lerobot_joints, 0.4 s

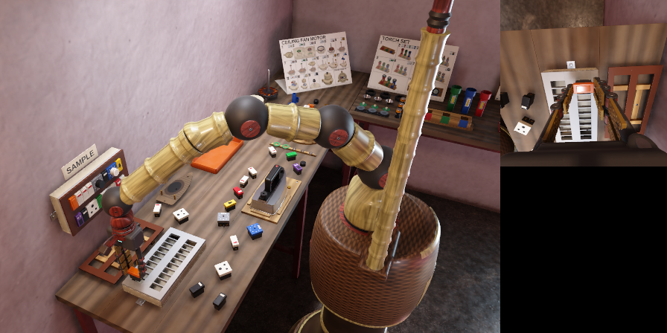R joints -36 46 21 61 0 52 125, 637 433 97, 1 0 -100, 100 1 1, 43. Torso joints 262. Base. Camera -47 1026 1122, 35 -72 -61, -90 -44 0
{"j1.pos": -35.5, "j2.pos": 46.0, "j3.pos": 20.6, "j4.pos": 60.9, "j5.pos": -0.4, "j6.pos": 51.8, "j7.pos": 125.5, "grip.pos": 33, "t1.pos": 261.6, "forward.pos": 0.0, "left.pos": 0.0, "turn_left.pos": 0.0}

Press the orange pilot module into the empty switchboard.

{"j1.pos": -35.4, "j2.pos": 45.9, "j3.pos": 20.7, "j4.pos": 61.0, "j5.pos": -0.4, "j6.pos": 51.7, "j7.pos": 125.3, "grip.pos": 25, "t1.pos": 261.6, "forward.pos": 0.0, "left.pos": 0.0, "turn_left.pos": 0.0}
